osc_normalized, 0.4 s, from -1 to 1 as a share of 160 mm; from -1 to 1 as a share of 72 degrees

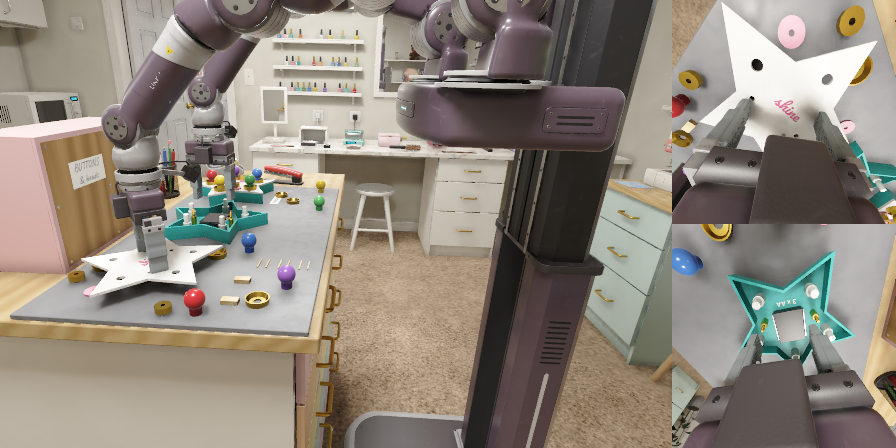R 552 -116 96, 0 -1 -100, 100 -5 0, 68. L 583 125 52, 0 0 -100, 63 -78 0, 94. Base. Camera 227 734 348, 5 -94 -35, -100 -6 2

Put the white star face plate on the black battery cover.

[0.000, 0.000, 0.000, 0.000, 0.000, 0.000, -0.45, -0.004, 0.001, -0.015, 0.001, -0.001, -0.048, -1.00, 0.000, 0.000, 0.000]
